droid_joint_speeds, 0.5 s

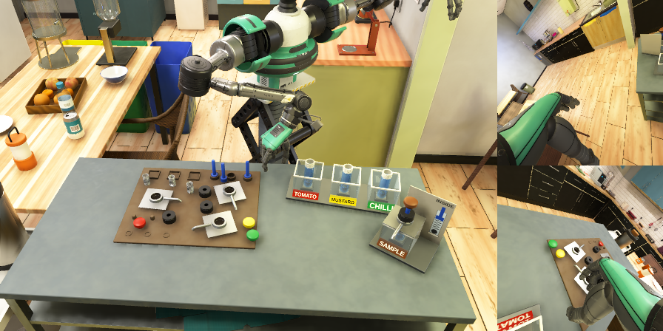R joints 109 73 -119 126 68 -109 148, 352 -364 147, 0 0 -100, -13 -99 0, 37, tips 15 11 124, 15 82 126, 6 44 74, -10 40 66, -21 39 59. L joints 109 86 -60 108 92 -100 22, 381 399 464, 0 0 -100, -100 0 0, 96, tips 15 12 123, 21 -106 124, 4 -106 125, -13 -107 122, -28 -104 102. Torso joints 338. Base. Camera 1083 -1080 985, -59 49 -64, 65 76 -1

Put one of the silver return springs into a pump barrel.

[-0.11, 0.80, -0.02, 0.11, -0.42, 0.05, -0.32, 0.74, 0.002, 0.009, -0.002, 0.002, -0.016, -0.002, 0.000, 0.000, -0.001, 0.000, 0.000, -0.002, 0.001, 0.000, -0.002, 0.00, 0.00, 0.00, 0.00, 0.00, 0.00, 0.00, 0.00, 0.000, 0.000, 0.000, 0.000, 0.000, 0.000, 0.000, 0.000, 0.000, 0.000, 0.000, 0.000, 0.000, 0.000, 0.000, 0.000, 0.000, 0.000, 0.000]
